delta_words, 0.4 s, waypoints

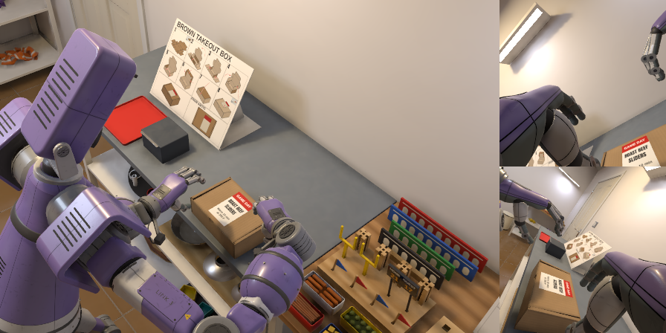R 48 1093 918, -12 91 39, -28 -41 87, 62, tips 14 8 125, 21 85 125, 4 85 125, -13 86 122. L -134 1084 1017, 45 69 56, -43 72 -54, 63, tips 15 -8 124, 21 -86 125, 4 -85 126, -13 -86 121. Base. Camera 1272, 1 69 72, 100 -1 0

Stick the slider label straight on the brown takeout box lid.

done
